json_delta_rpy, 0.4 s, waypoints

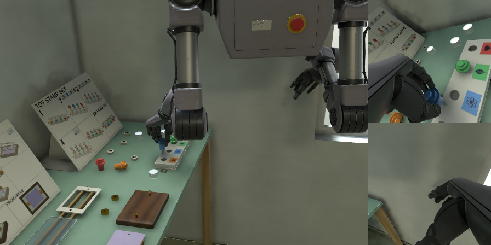R 361 -179 232, 10 57 -82, 98 -19 -1, 96, tips 15 -12 123, 26 105 124, 5 106 125, -16 106 122, -40 102 103. L 282 338 81, 1 1 -100, -77 -64 -2, 30, tips 15 -24 124, 22 -69 126, 5 -69 125, -12 -42 57, -27 -39 53. Base. Camera -1129 215 759, 92 2 -39, 1 -100 -4

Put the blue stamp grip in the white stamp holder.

{"right": {"position": {"x": 0.2, "y": 0.1, "z": 0.7}, "rotation": {"roll": 0.1, "pitch": 0.0, "yaw": 0.1}}, "left": {"position": {"x": 25.6, "y": -21.4, "z": -12.4}, "rotation": {"roll": -0.1, "pitch": 0.0, "yaw": 0.0}, "grip": 0.16, "thumb": {"thumb_x": 1.4, "thumb_y": -16.5, "thumb_z": -4.0}, "index": {"index_x": -1.0, "index_y": 7.9, "index_z": -2.0}, "middle": {"middle_x": 0.0, "middle_y": 9.2, "middle_z": -2.8}, "ring": {"ring_x": 0.1, "ring_y": 0.0, "ring_z": -0.1}, "little": {"little_x": 0.0, "little_y": -0.9, "little_z": -1.8}}}
